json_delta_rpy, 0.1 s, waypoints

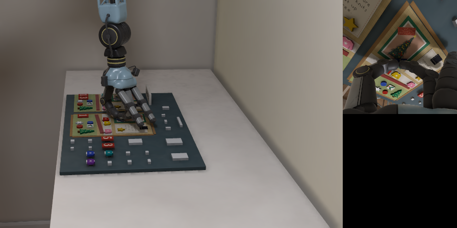R 573 213 875, 4 -6 -100, 55 -83 7, 0, tips 0 -15 158, 30 121 160, 0 7 160, -30 125 157. Camera 249 -1532 1542, 26 90 -34, 96 -27 3

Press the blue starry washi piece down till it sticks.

{"arm": {"position": {"x": 0.1, "y": -0.4, "z": -1.1}, "thumb": {"thumb_x": 0.0, "thumb_y": 4.9, "thumb_z": -1.0}, "index": {"index_x": 0.0, "index_y": 3.8, "index_z": -3.6}, "middle": {"middle_x": 0.0, "middle_y": 0.0, "middle_z": 0.1}, "ring": {"ring_x": 0.0, "ring_y": 0.7, "ring_z": -0.8}}}
